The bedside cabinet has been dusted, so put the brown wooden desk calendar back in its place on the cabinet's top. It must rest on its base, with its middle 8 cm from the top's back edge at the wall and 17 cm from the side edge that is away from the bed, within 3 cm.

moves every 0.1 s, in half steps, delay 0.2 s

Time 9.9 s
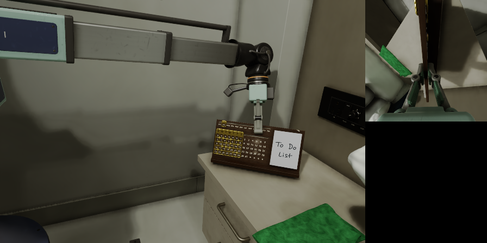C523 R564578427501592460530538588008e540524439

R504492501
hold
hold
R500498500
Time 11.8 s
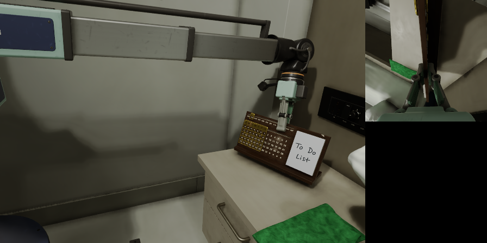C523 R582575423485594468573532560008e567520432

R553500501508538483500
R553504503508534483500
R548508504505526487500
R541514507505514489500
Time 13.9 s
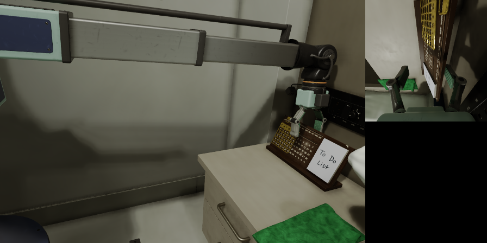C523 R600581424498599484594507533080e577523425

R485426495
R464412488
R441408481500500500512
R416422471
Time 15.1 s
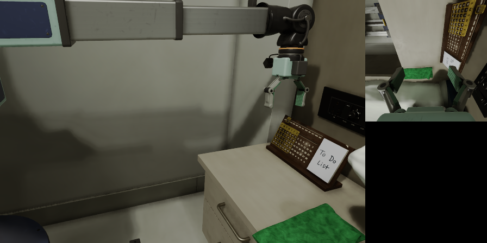C523 R575557415499599485594506533096e552501417

hold
hold
hold
hold
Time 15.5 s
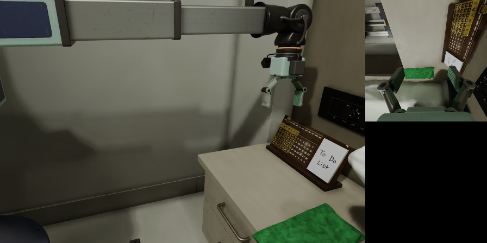C523 R574556415499599484594506533096e551500416

hold
hold
hold
hold
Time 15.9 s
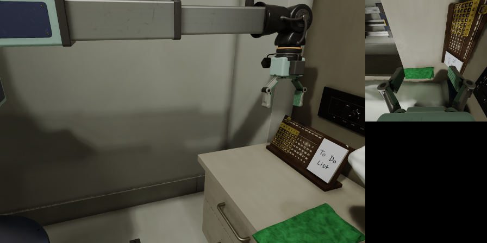C523 R574556415499599484594506533096e551501416

hold
hold
hold
hold
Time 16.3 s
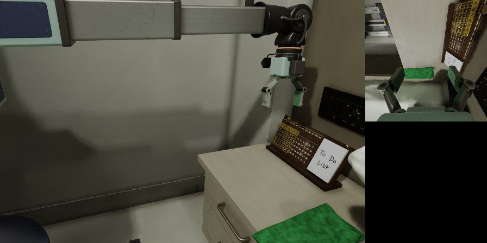C523 R574556415499599484594506533096e551501416

done
